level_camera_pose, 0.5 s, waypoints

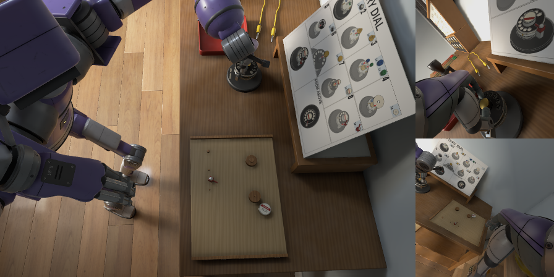R -188 530 136, 0 100 0, 100 0 -5, 96, tips 15 -12 123, 21 106 124, 4 106 125, -13 107 122. L 144 803 614, 1 100 -1, -35 -1 -94, 12, tips 18 -28 107, 17 -66 108, 7 -43 74, -10 -40 66. Base. Camera 1732, 2 92 40, 100 -2 0
R453632284500600500600500495096t500500500i500500500m500500500r500500500 L536701404501600499465499406012t500500500i500500500m500500500r500500500 B500500500

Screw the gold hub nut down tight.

L536701403500600500551500414012t500501500
